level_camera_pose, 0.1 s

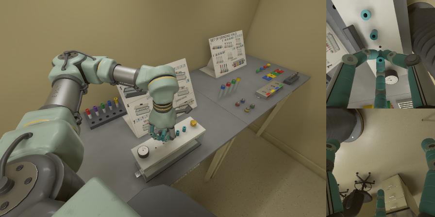R 529 171 -79, 0 100 0, 89 0 -45, 142, tips 0 -84 145, 73 42 146, -72 42 146. L -1 448 332, 0 100 0, 72 -1 -69, 10, tips 0 12 146, 11 -7 146, -12 -7 146. Base. Head 35 42. Camera 612, 0 68 74, 100 0 0
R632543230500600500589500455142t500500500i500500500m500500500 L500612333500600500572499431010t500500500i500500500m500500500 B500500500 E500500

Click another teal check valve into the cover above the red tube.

Rm500499500 L500614333500600500572500431000t500491495i487506493m511508493
